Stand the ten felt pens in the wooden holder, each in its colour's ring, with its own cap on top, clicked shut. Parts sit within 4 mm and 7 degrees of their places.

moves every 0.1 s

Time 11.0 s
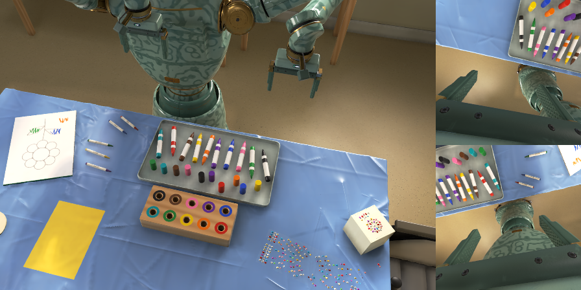C554 R446691467500600499403500523110e375640481 L550703439500600501403500523110e584650504

hold
R500496501 L500496501e493485505
R500488502e502485508 L500488502e484462510
R500480503499500500500e503474513 L500479503499500500500e479449511
R500477503e503471515 L500476502e482451508
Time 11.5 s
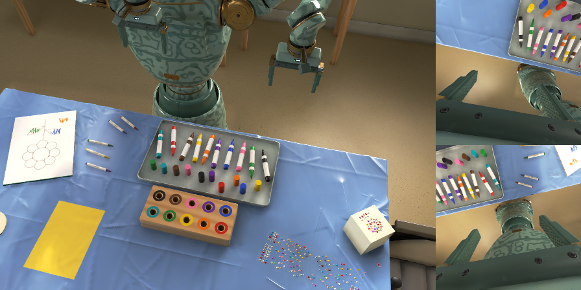C554 R446685468500600498403500523110e376634484 L550697440500600500403500523110e579637507

R500480500e502475511 L500480500e487460503
R500487497e502483507 L500488498e490472499
R499496498501500500500e501494502 L500495498501500500500e493486498
hold
R500500500
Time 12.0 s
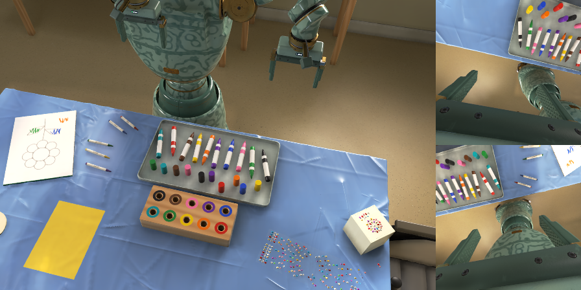C554 R446681467500600499403500523110e376627487 L550693439500600501403500523110e574624507

L500499501
hold
B500501500
B500505500
B499512500
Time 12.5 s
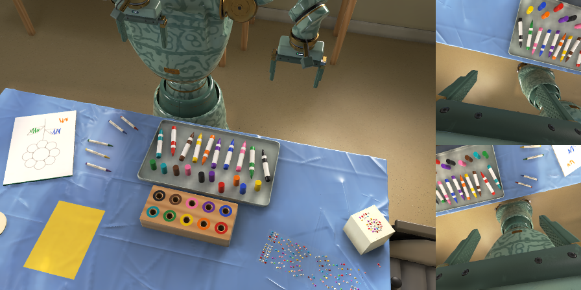C554 R447681467500600499403500523110e377627487 L551693439500600501403500523110e574625507

B499519500
B498526500
B498532500
B498538500
B498543500
